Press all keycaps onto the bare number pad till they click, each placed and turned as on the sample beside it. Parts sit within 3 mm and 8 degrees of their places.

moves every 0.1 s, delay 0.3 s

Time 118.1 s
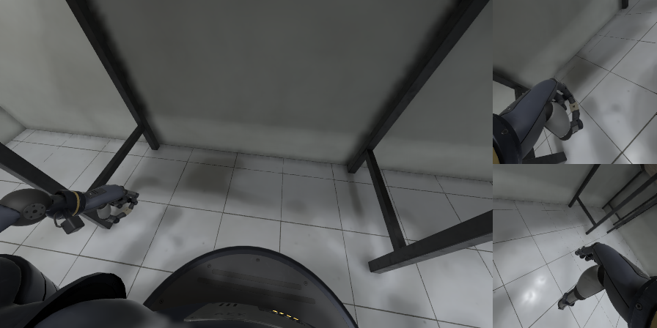C551 R675581221500600500592500538096t515488623i521606624m504606625r487607622l472604602e595546157 L409632313509599495452500412005t518468606i518440607m506455562r490457556l478458551e364543236

L453480476502508503500
L452481476502508503500
L452482476502508503500
L452482476501507502500
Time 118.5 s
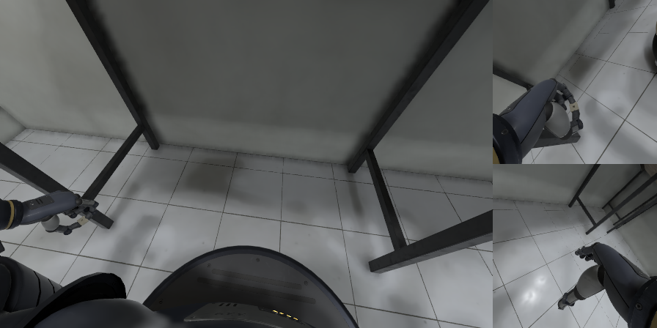C551 R675580221500600500592500538096t515488623i521606624m504606625r487607622l472604602e595546157 L389622302504600498443500418005t518468606i518440607m506455562r490457556l478458551e371542215

L451481477500507501500
L451481477499507501500
L455483479499507500500
L460485482499506500500
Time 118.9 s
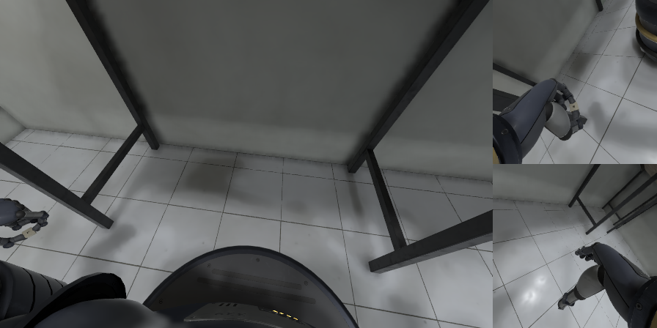C551 R675580221500600500592500538096t515488623i521606624m504606625r487607622l472604602e595546157 L368614291500600501434501425005t518468606i518440607m506455562r490457556l478458551e376545205

L466487485499505500500
L472489487499504501500
L478492490500503501500
L484494492500503500500
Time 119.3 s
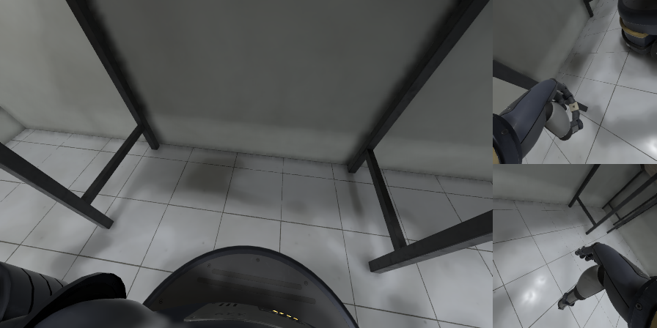C551 R675580221500600500592500538096t515488623i521606624m504606625r487607622l472604602e595546157 L349607283500600500427501431005t518468606i518440607m506455562r490457556l478458551e375546206

L491497496
hold
hold
hold
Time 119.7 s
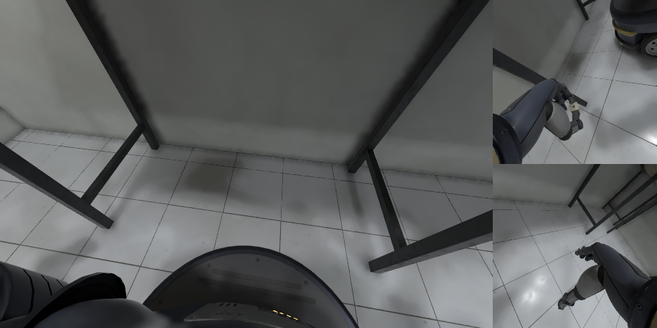C551 R675580221500600500592500538096t515488623i521606624m504606625r487607622l472604602e595546157 L341603279500600501424501435005t518468606i518440607m506455562r490457556l478458551e373546210

R500499500 L501499500
R500497500e500496500 L500497500e500496500
R500494500e500492500 L500494500e500493500
R500491500e500490500 L500491500e500490500
R500488500e500487500 L500487500e500487500
